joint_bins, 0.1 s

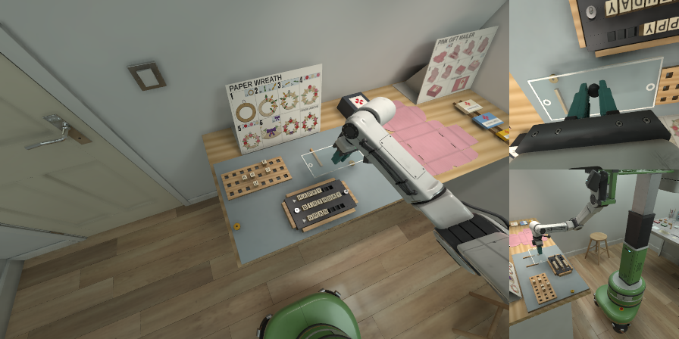R joints 86 44 -91 106 45 -101 15, 726 -256 115, 0 -1 -100, -1 100 -1, 21. Torso joints 587. Base. Head -20 61. Camera 504 172 670, 46 -17 -87, -34 -94 0

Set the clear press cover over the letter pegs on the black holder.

140 132 110 143 129 130 139 27 128 128 128 128 128 128
